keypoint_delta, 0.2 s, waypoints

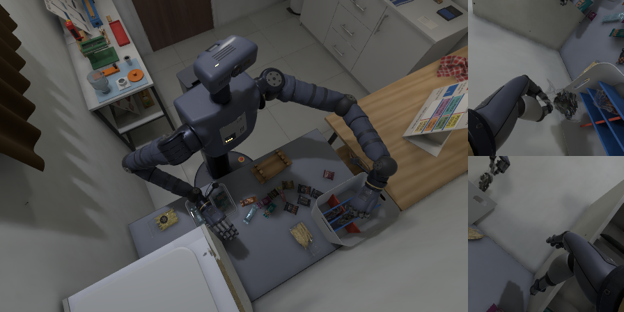R -55 1114 141, 51 62 -60, 48 -78 -40, 96, tips 15 -12 123, 21 106 124, 4 106 125, -13 107 122, -28 104 102. L 451 966 181, 24 90 -36, 79 4 62, 0, tips 16 -40 124, 16 -54 125, 7 -45 65, -10 -43 58, -21 -41 53. Base. Camera 1274, -3 91 41, 100 3 0

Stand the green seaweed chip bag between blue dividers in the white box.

R500500500t500500500i500500500r500500500 L496531504504500502506500500t500497499i501503498m500500500r500500499l500500500 B500500500
